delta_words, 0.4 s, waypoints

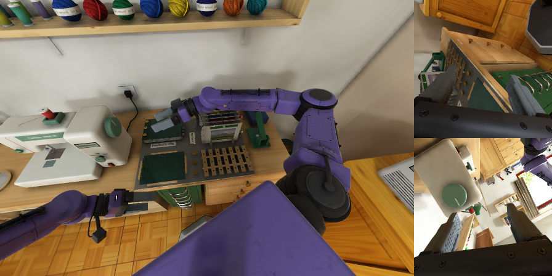R -185 381 352, -92 25 -29, 21 -33 -92, 77. L -216 548 109, 80 58 18, -54 81 -22, 84. Base. Head -31 54. Camera 1423, 0 81 59, 100 0 0

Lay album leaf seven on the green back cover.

R right 110 down 35 away 48 tipaway 11 ccw 3 tipright 26 close 62 L right 26 up 6 away 27 tipaway 17 ccw 13 tipright 18 close 48 B500500500
